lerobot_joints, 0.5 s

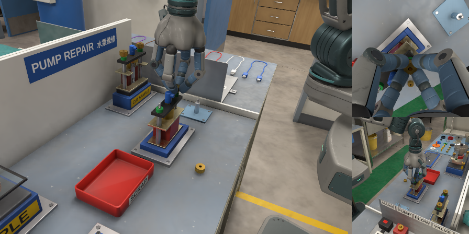R joints 12 -55 18 96 0 66 -152, 505 236 142, 0 -1 -100, -96 -27 0, 14, tips 0 -17 156, 16 0 157, 0 16 157, -16 0 157. Torso joints 537. Camera 186 699 408, 47 -70 -54, -80 -60 7
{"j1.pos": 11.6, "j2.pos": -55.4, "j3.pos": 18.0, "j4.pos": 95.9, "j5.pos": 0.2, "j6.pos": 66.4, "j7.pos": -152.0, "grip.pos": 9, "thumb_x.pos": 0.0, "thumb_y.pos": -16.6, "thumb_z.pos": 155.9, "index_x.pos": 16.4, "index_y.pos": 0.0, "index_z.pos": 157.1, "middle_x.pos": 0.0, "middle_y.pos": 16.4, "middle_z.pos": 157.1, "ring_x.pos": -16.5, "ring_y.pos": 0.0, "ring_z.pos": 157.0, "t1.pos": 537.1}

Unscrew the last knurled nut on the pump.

{"j1.pos": 12.6, "j2.pos": -56.5, "j3.pos": 18.0, "j4.pos": 95.8, "j5.pos": 0.2, "j6.pos": 66.1, "j7.pos": -164.0, "grip.pos": 0, "thumb_x.pos": 0.0, "thumb_y.pos": -10.5, "thumb_z.pos": 152.9, "index_x.pos": 4.4, "index_y.pos": 0.0, "index_z.pos": 151.1, "middle_x.pos": 0.0, "middle_y.pos": 4.4, "middle_z.pos": 151.1, "ring_x.pos": -4.5, "ring_y.pos": 0.0, "ring_z.pos": 151.0, "t1.pos": 537.2}
